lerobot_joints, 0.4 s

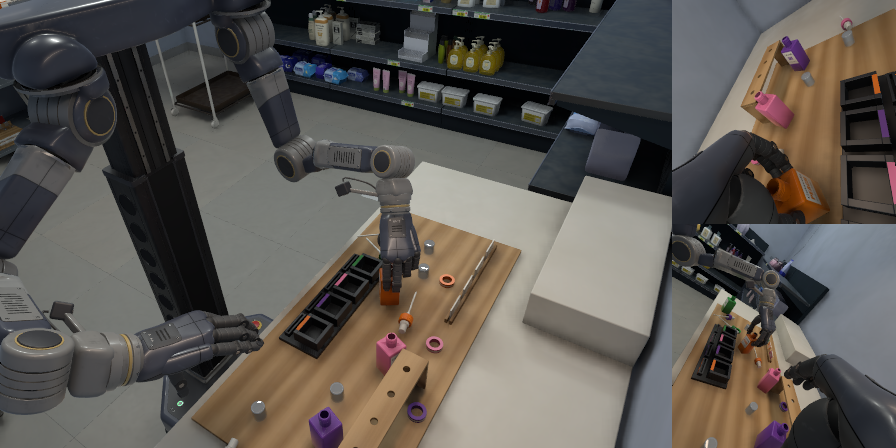R joints 75 64 -68 72 114 -89 -78, 469 -346 230, 12 32 -94, 32 88 34, 96, tips 15 -12 123, 21 106 124, 4 106 125, -13 107 122, -28 104 102. L joints -3 26 -6 79 29 -79 -45, 530 58 77, 0 0 -100, -57 82 0, 37, tips 15 -18 125, 24 -70 126, 6 -71 125, -10 -40 66, -21 -39 59. Torso joints 683. Base. Camera 863 -586 803, -45 63 -63, 83 55 -5
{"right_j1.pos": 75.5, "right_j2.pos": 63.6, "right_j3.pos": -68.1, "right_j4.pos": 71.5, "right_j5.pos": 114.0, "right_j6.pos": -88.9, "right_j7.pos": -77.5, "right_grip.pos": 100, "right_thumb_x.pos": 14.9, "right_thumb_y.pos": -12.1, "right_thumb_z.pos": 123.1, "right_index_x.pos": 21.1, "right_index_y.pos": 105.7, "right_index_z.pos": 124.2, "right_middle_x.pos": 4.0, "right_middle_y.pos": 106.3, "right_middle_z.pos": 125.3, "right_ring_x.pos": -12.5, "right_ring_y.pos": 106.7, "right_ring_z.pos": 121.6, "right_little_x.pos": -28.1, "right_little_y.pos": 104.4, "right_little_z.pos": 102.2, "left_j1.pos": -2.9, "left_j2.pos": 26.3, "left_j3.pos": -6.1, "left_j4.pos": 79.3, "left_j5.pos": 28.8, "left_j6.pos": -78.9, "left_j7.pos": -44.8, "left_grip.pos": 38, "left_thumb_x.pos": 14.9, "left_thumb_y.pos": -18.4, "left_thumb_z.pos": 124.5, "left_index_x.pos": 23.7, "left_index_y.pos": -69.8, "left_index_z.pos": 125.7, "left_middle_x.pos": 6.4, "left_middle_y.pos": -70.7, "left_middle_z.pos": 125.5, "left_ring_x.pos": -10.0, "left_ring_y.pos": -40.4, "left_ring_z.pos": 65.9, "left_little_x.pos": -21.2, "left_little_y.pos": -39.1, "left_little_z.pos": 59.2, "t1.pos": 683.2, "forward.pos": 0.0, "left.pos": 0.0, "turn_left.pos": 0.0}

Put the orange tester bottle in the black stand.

{"right_j1.pos": 75.6, "right_j2.pos": 63.6, "right_j3.pos": -68.1, "right_j4.pos": 71.6, "right_j5.pos": 114.0, "right_j6.pos": -89.0, "right_j7.pos": -77.5, "right_grip.pos": 100, "right_thumb_x.pos": 14.9, "right_thumb_y.pos": -12.0, "right_thumb_z.pos": 123.1, "right_index_x.pos": 21.1, "right_index_y.pos": 105.6, "right_index_z.pos": 124.2, "right_middle_x.pos": 3.9, "right_middle_y.pos": 106.3, "right_middle_z.pos": 125.3, "right_ring_x.pos": -12.6, "right_ring_y.pos": 106.7, "right_ring_z.pos": 121.6, "right_little_x.pos": -28.2, "right_little_y.pos": 104.3, "right_little_z.pos": 102.2, "left_j1.pos": -3.4, "left_j2.pos": 28.3, "left_j3.pos": -6.4, "left_j4.pos": 83.1, "left_j5.pos": 28.8, "left_j6.pos": -83.7, "left_j7.pos": -42.1, "left_grip.pos": 21, "left_thumb_x.pos": 17.0, "left_thumb_y.pos": -37.8, "left_thumb_z.pos": 120.7, "left_index_x.pos": 22.5, "left_index_y.pos": -60.1, "left_index_z.pos": 122.5, "left_middle_x.pos": 6.1, "left_middle_y.pos": -62.9, "left_middle_z.pos": 122.2, "left_ring_x.pos": -10.0, "left_ring_y.pos": -40.3, "left_ring_z.pos": 60.6, "left_little_x.pos": -20.1, "left_little_y.pos": -39.6, "left_little_z.pos": 55.6, "t1.pos": 683.2, "forward.pos": -0.1, "left.pos": 0.2, "turn_left.pos": 0.0}
